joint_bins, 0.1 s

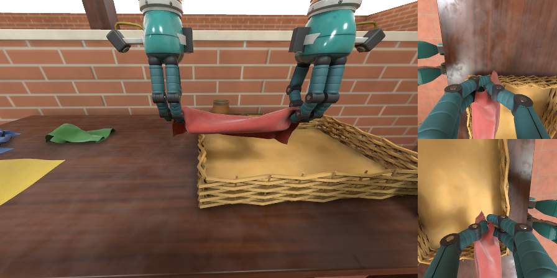R joints 91 60 -74 102 96 -87 -119, 458 -175 173, -2 0 -100, -100 -1 2, 0, tips 0 -6 143, 12 7 145, -12 7 146. L joints 97 44 -77 95 -83 87 71, 458 66 173, -3 -1 -100, 100 1 -3, 0, tips 0 3 143, 12 -2 144, -12 -9 146. Torso joints 479. Base. Head 0 29. Camera 199 0 259, 88 0 -48, 0 -100 0

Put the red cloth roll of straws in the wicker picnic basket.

128 128 128 128 128 128 128 0 128 128 128 128 128 128 128 128 128 128 128 128 128 128 128 128 0 128 128 128 128 128 128 128 128 128 128 128 126 128 128 128
